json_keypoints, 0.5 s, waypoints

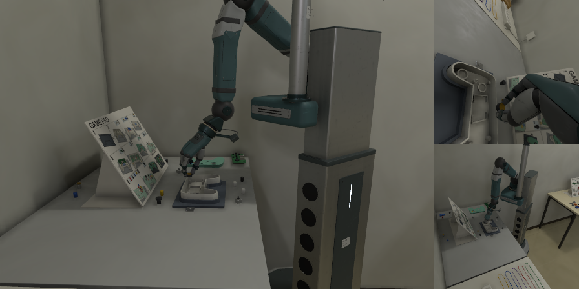R 156 437 856, 30 5 -95, -17 98 0, 6, tips 15 31 124, 15 61 125, 7 44 63. Base. Camera -702 896 1178, 81 -54 -23, -56 -83 -1
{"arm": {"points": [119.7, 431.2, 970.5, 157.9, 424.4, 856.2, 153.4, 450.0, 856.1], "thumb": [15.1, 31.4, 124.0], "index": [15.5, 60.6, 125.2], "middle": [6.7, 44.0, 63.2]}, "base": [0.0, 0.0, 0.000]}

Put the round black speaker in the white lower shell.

{"arm": {"points": [65.7, 446.6, 949.7, 105.6, 448.9, 836.1, 99.3, 468.0, 836.1], "thumb": [16.0, 40.1, 121.5], "index": [16.9, 52.1, 122.6], "middle": [6.6, 44.1, 63.1]}}
